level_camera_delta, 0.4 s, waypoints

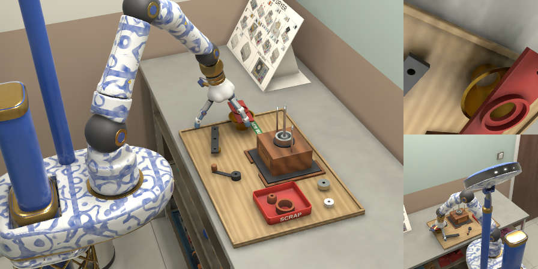R 32 1054 1618, 25 97 6, 94 -26 22, 142, tips 0 -112 126, 72 39 145, -72 38 145. Base. Camera 1115, -3 57 82, 100 6 0

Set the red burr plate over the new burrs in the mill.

R503457495500500500500t500500500i488498504m511498503 B501500500
